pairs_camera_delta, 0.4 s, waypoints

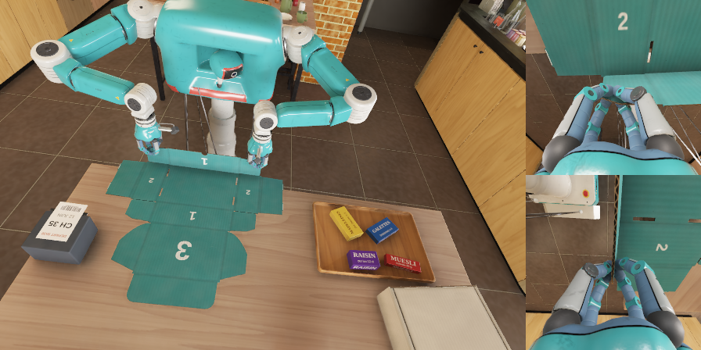R -385 -86 980, -14 65 75, -72 46 -53, 1, tips 0 -7 124, 10 0 123, 0 8 124, -8 0 123. L -21 -39 997, -14 65 75, -77 41 -49, 3, tips 0 7 123, 8 0 123, 0 -9 123, -8 0 123. Base. Camera 1636, 13 -65 -75

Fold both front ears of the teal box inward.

R: position x=+10 y=+18 z=-25 rotation rx=+4.3 ry=-19.8 rz=-23.1 grip=-1 thumb thumb_x=+0 thumb_y=+13 thumb_z=-7 index index_x=-14 index_y=-2 index_z=-8 middle middle_x=+0 middle_y=-14 middle_z=-8 ring ring_x=+12 ring_y=-2 ring_z=-7 | L: position x=-12 y=+15 z=-25 rotation rx=-4.4 ry=+19.7 rz=+23.1 grip=-3 thumb thumb_x=+0 thumb_y=-11 thumb_z=-6 index index_x=-12 index_y=+1 index_z=-7 middle middle_x=+0 middle_y=+13 middle_z=-7 ring ring_x=+12 ring_y=+1 ring_z=-7 | base forward=+0 left=+0 turn_left=+0.0
